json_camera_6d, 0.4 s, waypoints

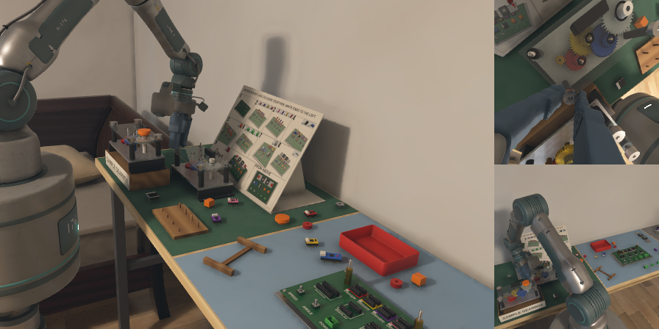R -223 -60 1447, -16 98 10, -36 4 -93, 22. Base. Camera 1363, 5 -94 -35
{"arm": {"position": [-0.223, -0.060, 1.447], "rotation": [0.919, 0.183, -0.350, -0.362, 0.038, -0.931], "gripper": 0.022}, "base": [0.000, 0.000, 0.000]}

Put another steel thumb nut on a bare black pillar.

{"arm": {"position": [-0.228, -0.062, 1.456], "rotation": [0.238, 0.351, -0.906, -0.918, -0.223, -0.327], "gripper": 0.016}, "base": [0.000, 0.000, 0.000]}
